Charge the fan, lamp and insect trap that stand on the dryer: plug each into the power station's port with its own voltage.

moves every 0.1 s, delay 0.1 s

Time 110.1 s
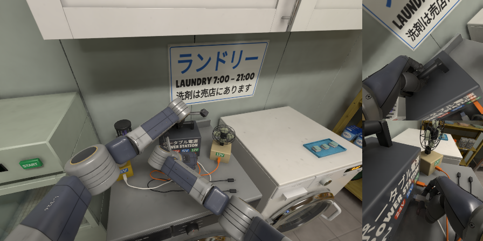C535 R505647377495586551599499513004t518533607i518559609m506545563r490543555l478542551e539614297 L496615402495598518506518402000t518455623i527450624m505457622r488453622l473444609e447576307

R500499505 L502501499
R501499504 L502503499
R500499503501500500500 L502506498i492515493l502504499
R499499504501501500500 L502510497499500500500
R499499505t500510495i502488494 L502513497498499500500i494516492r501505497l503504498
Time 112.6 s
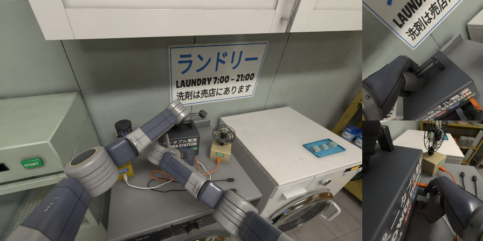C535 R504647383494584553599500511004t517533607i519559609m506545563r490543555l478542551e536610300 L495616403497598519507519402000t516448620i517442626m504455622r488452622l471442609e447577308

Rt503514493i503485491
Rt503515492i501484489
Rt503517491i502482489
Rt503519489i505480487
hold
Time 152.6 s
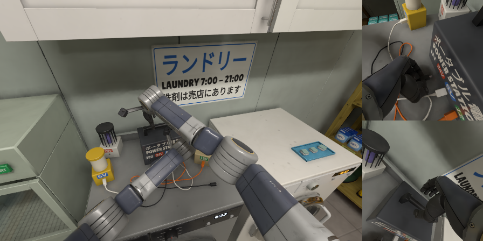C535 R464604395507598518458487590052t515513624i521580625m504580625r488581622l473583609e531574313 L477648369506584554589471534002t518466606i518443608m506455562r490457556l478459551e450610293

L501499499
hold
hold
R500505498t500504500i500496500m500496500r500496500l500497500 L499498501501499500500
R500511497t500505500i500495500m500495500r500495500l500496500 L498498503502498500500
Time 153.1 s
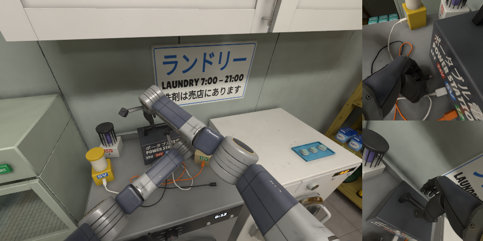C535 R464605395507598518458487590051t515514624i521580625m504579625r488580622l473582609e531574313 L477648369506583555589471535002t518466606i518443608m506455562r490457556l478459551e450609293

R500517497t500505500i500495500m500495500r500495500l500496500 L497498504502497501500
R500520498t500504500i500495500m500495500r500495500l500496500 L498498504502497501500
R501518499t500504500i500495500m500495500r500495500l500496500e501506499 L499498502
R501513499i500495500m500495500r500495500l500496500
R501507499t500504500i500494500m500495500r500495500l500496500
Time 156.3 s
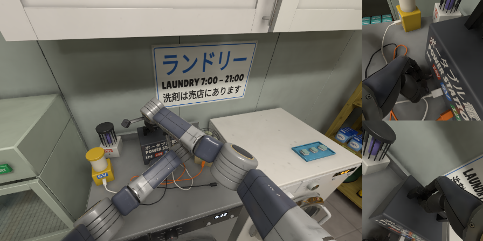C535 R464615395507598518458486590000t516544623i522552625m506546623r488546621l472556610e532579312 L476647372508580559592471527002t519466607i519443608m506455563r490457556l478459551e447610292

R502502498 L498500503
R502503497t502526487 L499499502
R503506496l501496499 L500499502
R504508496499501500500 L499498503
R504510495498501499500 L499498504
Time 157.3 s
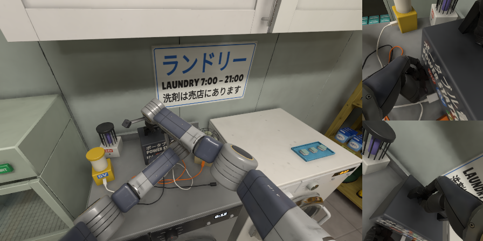C535 R464616396507598518458487590000t516545622i520552626m506546623r487547621l471558610e532580313 L474647376508580560592470527002t516465606i519443608m506455563r490457556l478459551e447609294

Lt504482490i503518488
Ri499480491
hold
L499500501500499500500
L500500502500495500500
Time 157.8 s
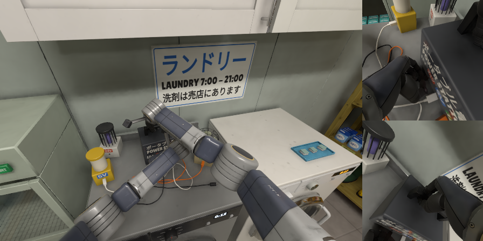C535 R464616396507598518458486590000t516545622i521553626m506546623r487547621l472558610e532580313 L474647376508579560592470527002t515465606i519443608m506455563r490457556l478459551e447608294

L500500503500491500500
R502518493 L500500504501489500500
Rr501496498 L500500505501491500500
L499499504500495500500
Rr501496498 L498499502
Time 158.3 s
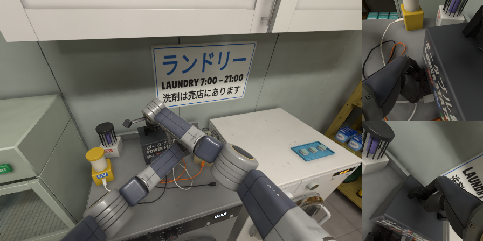C535 R464616396507598518458486590000t516545622i521553626m506546623r487547621l472558610e532580313 L474647377499579561587471540001t515465606i519443609m506455563r490457556l478459551e453604296

hold
hold
hold
hold
hold
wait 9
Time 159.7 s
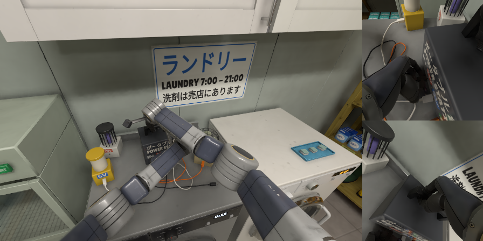C535 R464616396507598518458486590000t516545622i521553626m506546623r487547621l472558610e532580313 L474647377499579561587470540001t515465606i519443609m506455563r490457556l478459551e454604296

L498499502500498500500
L498499503500495500500
L498499504501494501500
L498499504501495501500
L497499504500497500500
hold
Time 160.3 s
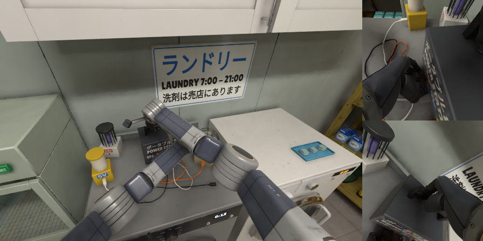C535 R464616396507598518458486590000t516545622i521553626m506546623r487547621l472558610e532580313 L474647378493579561584471547001t515465606i519443609m506455563r490457556l478459551e457601298

hold
hold
L498499501501499500500
L497499502
L497499503500498500500
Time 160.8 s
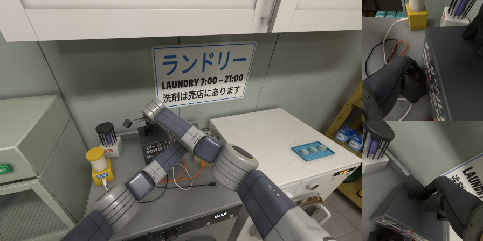C535 R464616396507598518458486590000t516545622i521553626m506546623r487547621l472558610e532580313 L474647379493579561583470548001t515465606i519443609m506455563r490457556l478459551e458601298

L497499503
hold
hold
hold
R501514494 L498499500
R500510496498501499500 L500499498t504489494i502511492m500501503r500502502l500501501
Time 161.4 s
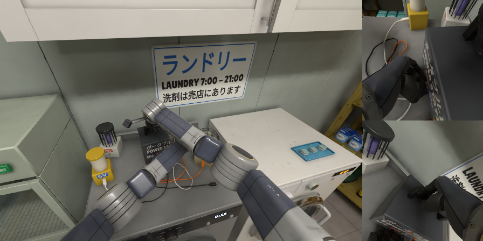C535 R464616396507598518458487590000t516545622i521553626m506546623r487548621l472558610e532579313 L474647379492579561582471549001t515465606i519443609m506455563r490457556l478459551e458600298

R500505497499501500500 Lt503500499i500499498m500501506r500502506l501502506
R500499497500500500500 Lt502506501i499492499m500502508r500502509l500502505
R500494498 Lt502507502i499491500m500500504l500501504
R500489499501500500500 Lt501508503i499492500m500500502r500500505l500500502
R500488498 Lt500503500i499497500m500499504r500500504
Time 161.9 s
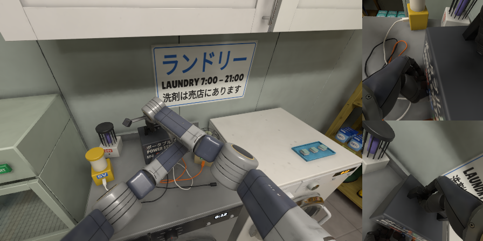C535 R465615395508598517457488590000t516545622i521553626m506545623r488547621l472557610e532579312 L474647378492579560582471549012t517472607i517434608m506457570r490460564l478461557e459600297

Lm500500504r500500504l501500502
Rl501496499 Li500501500
Rl501495499 Lt500499499m500500502l500500502
Ll500500501
hold
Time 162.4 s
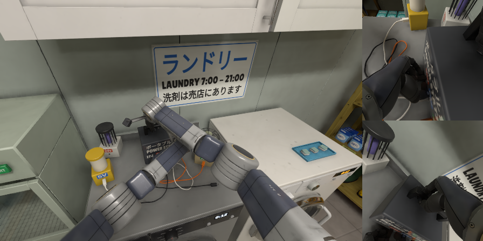C535 R465615395507598517457488590000t517545622i521553626m506545623r488547621l472557610e533579312 L475647378492579560582471549012t517472606i517434608m506457574r490460568l478461559e459600297

R500490498 L501499497
R500494498 L502495494501500501500r499500500
R500498499500500500500 L503490490502500502500m499500501
R500499499 L504488486503502505500r500500499
L504490486502505508500m500500499
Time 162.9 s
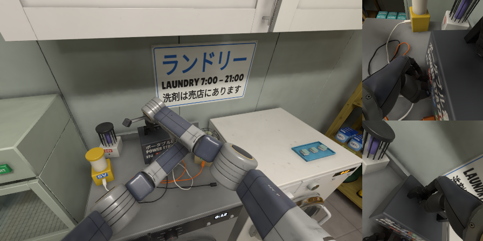C535 R464616396507598517457488589000t517545622i521553626m506545623r488546621l472556610e531579312 L475644375490578562584473547012t517472606i517434608m506457575r490460568l479461559e457602296

L502493492501508511500m500500499r500500499
L499495498500510512500r500500499
L497496500501512513500
Rr500498499 L495497501502513513500e488505499
L494497499502514511500e482507498
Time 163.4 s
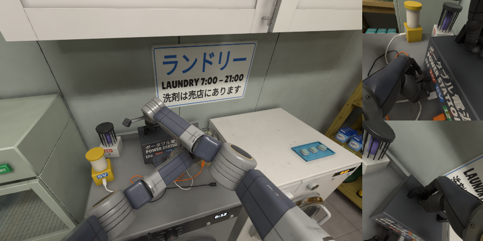C535 R464615396507598517457487589000t517545622i521553626m506545623r488546621l472556610e531579313 L474641374486574566595492529012t517472606i517434608m506457574r490460566l479461559e453605295

L494497496503514510500
L494497492503515508500
L494497489502516507500
L493497484502517505500
L492498480501518503500
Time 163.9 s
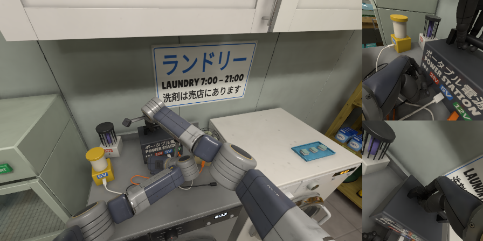C535 R464615396507598517457487589000t517545622i521553626m506545623r487546621l472555610e531579313 L471639370496569572600505500012t517472606i517434608m506457574r490460566l479461559e438613289

L491497475498517502500e462514478
L490497470496517501500e463512476
L490498467494517501500e465511472
R503498500 L490498465493516500500e468510469
R507499501500502500500t502527485 L490498463491515500500e471508469
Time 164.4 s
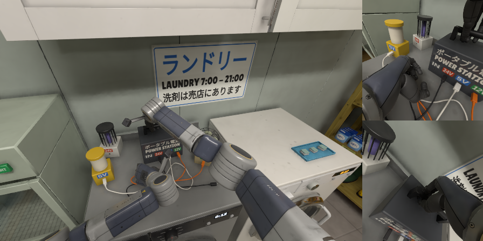C535 R464615396507598517457487590000t517545622i521553626m506545623r487546621l472555610e531579313 L466639352519576562594505465012t517472606i517434608m506457574r490460566l479461559e419620274

R511499502500503500500 L490498463491515501500e473506469
R515498503500504500500 L490498465491514502500e475503471
R518498503499505500500i498479490 L492499467492513501500e478500475
R520498503499505500500 L495499475494509501500e484498483
R519498503500505500500 L498499484496506501500
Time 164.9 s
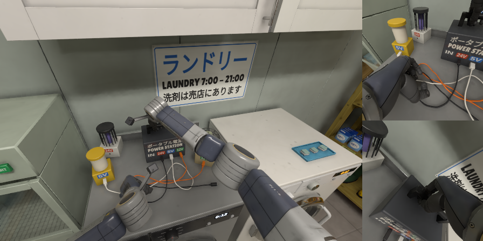C535 R470615398508598517464487592000t517545622i521553626m506545623r487546621l472555610e534579313 L462638335530584545583500445012t517472606i517434608m506457574r490460566l479461559e407622260

R517498502500505500500 L500499493
R514498502500504500500
R510498500 L500499499
R506498499
hold
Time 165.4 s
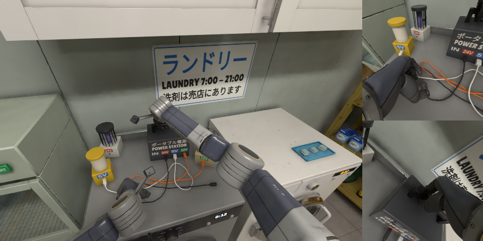C535 R474615399509598517468487594000t517545622i521553626m506545623r487545621l472555610e537580313 L462638334531584544582500443012t517472606i517434608m506457574r490460566l479461559e405622258

hold
Rt500514494i499489496m499498499r500499500l500499500
Rt500499500i500499500m500499500r500499500l500499500
Rt500499500i500501500m500502500r500502500l500502500
Rt500498500i500502500m501503500r500504500l500502500
Rt499497500i500503499m501504500l501503500
Rt498491501i500508499m501510501r498514502l501509499
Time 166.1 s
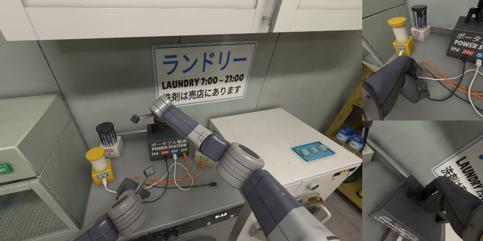C535 R474615399509598517468487594000t518542622i521557626m506548623r487550621l472558610e536580314 L461638334530584544582500443012t517472606i517434608m506457574r490460566l479461559e405622258

Rt498481502i500515499m501523504r500523500l499515499
Rt498477502i500517500m500524503r500527500l500516500
Rt499484501i500513500m499514501r501516499l500512500
Rt499490500m498509499r501507500l501508500
Rt499493500m498505499
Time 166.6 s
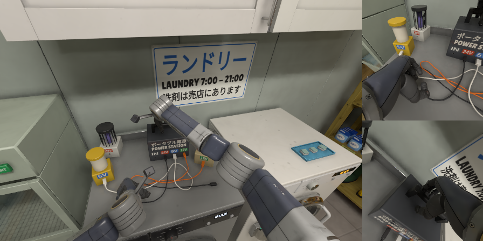C535 R474615400509598517468487594038t515521624i521576626m506572626r487577622l472576610e536579314 L461638334530584544582500443012t517472606i517434608m506457574r490460566l479461559e405622258

Rt500493500
Rt500494500
Rt500495500
hold
hold
R501494498t501492501i500505500m500504500r500504500l500505500 L505499500500502500500
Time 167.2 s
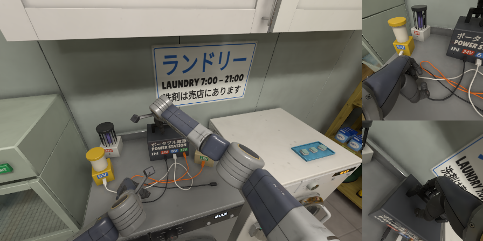C535 R474615400509598516468487594045t514517624i521576626m504577625r487577622l473578610e536579314 L461638334530584544582500443012t517472606i517434608m506457574r490460566l479461559e405622258

R501487498t501482500i500513500m500513500r500513500l500511500 L510499501500504500500
R501478499t501479500i500520500m500520500r500518500l500516497e500487502 L515500502500505501500
R502473498t500482500i500521500m500522500r500522500l500516495 L520500503500506501500
R505471498t500489499 L528499505500510500500
R508473497499499501500t500496499i500506499 L536499507500513500500e509495520
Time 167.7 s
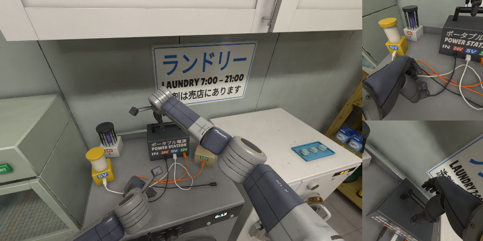C535 R475604399509598516468487594096t515491624i521602625m504601626r487602622l473597606e537574315 L471638336535585540575500434012t517472606i517434608m506457574r490460566l479461559e408621264

R517476495498497503500l499505497 L544499508500516500500e512492526
R526481493497496504500 L551499510500518500500e515491528
R533484492497495505500 L554499510500518499500e517490528
R535486490497494506500 L554499510501519499500e518489528
R537488489496494506500 L553500510501519500500e520488527
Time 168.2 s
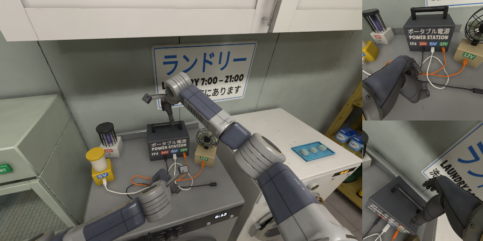C535 R488594396500599512461489592096t515490623i521603625m504603625r487604622l473599605e552575316 L498638341546585526550500413012t517472606i517434608m506457574r490460566l479461559e416616278

R537488489496494505500 L552500510500519500500e522486526
R538488489496494505500 L552501510500518500500e524485525
R539489488496494506500 L552503509501518499500e525486523
R540488488496494506500 L547509509501516499500e524489518
R539488488496494506500 L539515508500514500500e522492512
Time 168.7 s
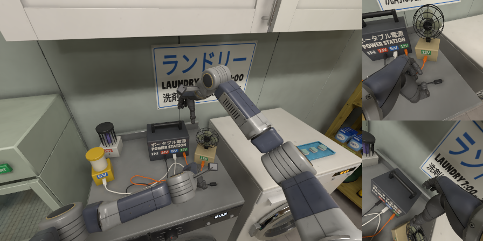C535 R511587389488599504451490587096t515490623i521603625m504603625r487604622l473599605e569579313 L528642346552585509516500401012t517472606i517434608m506457574r490460566l479461559e429609291

R530491490496495505500 L524517504500509500500e515498505
R518494493497497503500 L509515501e506502499
R507497496 L500509500
L498503499
hold
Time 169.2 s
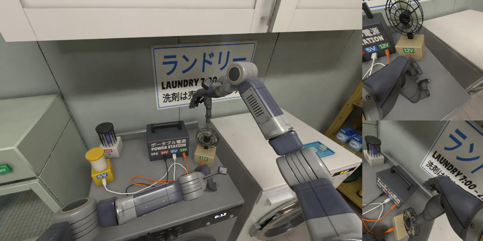C535 R518585387483599500449491585096t515490623i521603625m504603625r487604622l473599605e575580311 L533647347553585506511500401012t517472606i517434608m506457574r490460566l479461559e434609292

hold
hold
hold
R498499499
hold
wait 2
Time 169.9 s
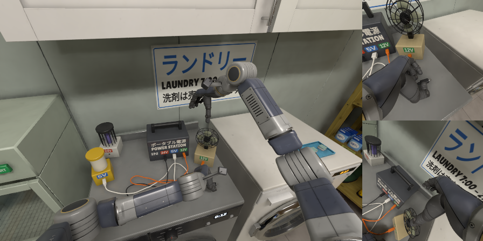C535 R517585387484599500449491585096t515490623i521603625m504603625r487604622l473599605e574580311 L532647347553585506511500401012t517472606i517434608m506457574r490460566l479461559e434609292

L500503499
L499508499
L499511499
L499511499
L500510498
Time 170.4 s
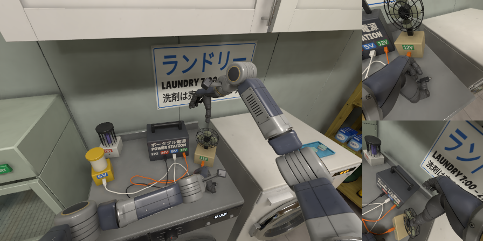C535 R517585387484599500449491585096t515490623i521603625m504603625r487604622l473599605e574580311 L532652347553585506511500401012t517472606i517434608m506457574r490460566l479461559e434611291

L499507499
L499503499
hold
Lt500500501
hold
Lt500496501i500504501
Lt500495500
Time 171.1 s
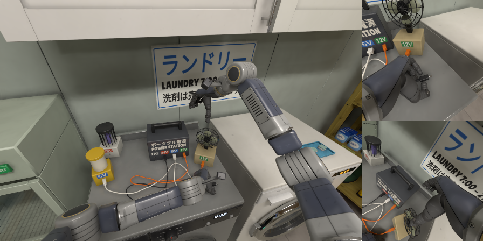C535 R517585387484599500449491585096t515490623i521603625m504603625r487604622l473599605e574580311 L532653348553585506511500401009t518470607i518435608m506457574r490460566l479461559e434612290

Li501505500
Li501505500
Li501505500
Lt499499500i500505500
Lt499498500i500505500
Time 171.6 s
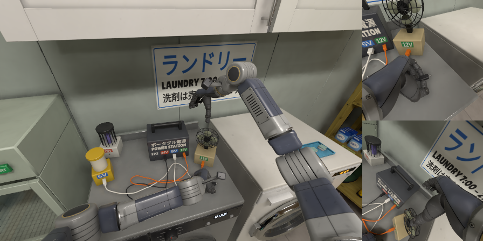C535 R517585387484599500449491585096t515490623i521603625m504603625r487604622l473599605e574580311 L532653348553585506511500401003t518467606i519442608m506457574r490460566l479461559e434612290

Lt500499499i500503498
Lt501491496i502509495m500500498r500500497l500500498
Lt502484491i503515490m500500497l501500497
Lt502482490i504517489m500500497r500500497
Lm500500497r500500497l501499497
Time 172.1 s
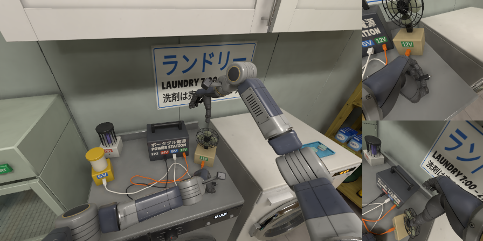C535 R517585387484599500449491585096t515490623i521603625m504603625r487604622l473599605e574580311 L532653347553585506511500401001t518466606i519443607m506457571r490460564l479461557e434612290

Li503517489m501500497r500500497
Lm500500497r500500497l500500498
Lm500500497r500500497l500500498
L499500499
L500495499m500500497r500499497l500499498
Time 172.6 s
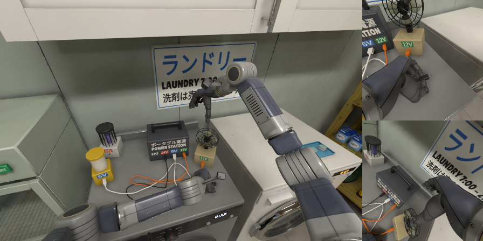C535 R517585387484599500449491585096t515490623i521603625m504603625r487604622l473599605e574580311 L532653347553585506511500401001t518466606i519443608m506457567r490460559l479460553e434612290

L500488499500498500500
L499480498500494500500t501486493i503514492m500500497r500499498l500499498e503494506
L497476497500489501500t500491496i501510495m500499498r500499498e507493507
L496480498500486501500t500492496i502509495l500499499e512496505
L496487499500484501500t500491495m500498499r500499499e515498503
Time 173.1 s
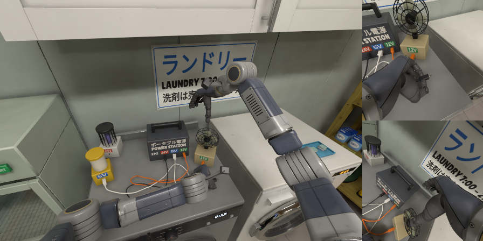C535 R517585387484599500449491585096t515490623i521603625m504603625r487604622l473599605e574580311 L531644347550585513525500403001t518466606i518443608m506456563r490459556l478459551e437609292

L494493501500483501500t501492496r499498499e516499503
L493495502500482501500e517498503
L493496502500482501500e517498503
L493495502500483500500e517497502
L493496501499484500500
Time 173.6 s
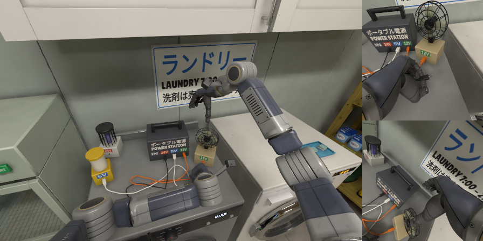C535 R517585387484599500449491585096t515490623i521603625m504603625r487604622l473599605e574580311 L528641349542586528555500417002t518466606i519443608m506455562r490457555l478458551e445608294

L494496501499485501500
L496497501500489501500
L497498500500494500500
L497499499500497500500
hold
